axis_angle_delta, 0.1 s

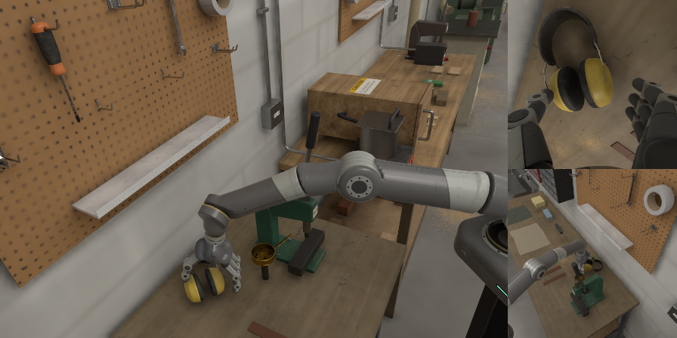R 806 -320 76, 19 -4 -98, -96 22 -20, 136, tips 0 -82 175, 30 78 178, 0 78 178, -30 78 178. Camera 784 518 1007, -15 -82 -55, -97 23 -9

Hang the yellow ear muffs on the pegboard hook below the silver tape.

position: -0.4 0.1 0.0; rotation: 0.11 0.99 -0.03 0.8; gripper: 13.4; thumb: 0.0 0.2 0.1; index: 0.0 0.0 0.0; middle: 0.0 0.0 0.0; ring: 0.0 0.0 0.0
